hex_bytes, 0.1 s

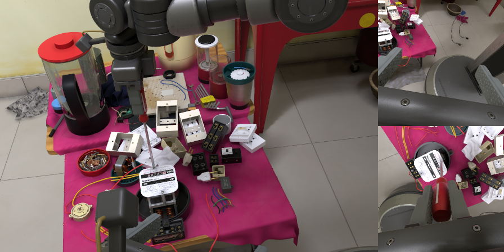R -144 516 665, 0 100 0, 3 0 100, 22. L -19 380 250, 39 49 78, 91 -5 -42, 110. Camera 808, -6 66 75, 100 9 0

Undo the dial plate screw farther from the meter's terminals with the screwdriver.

80080480B800800800FFF800800800800800800000
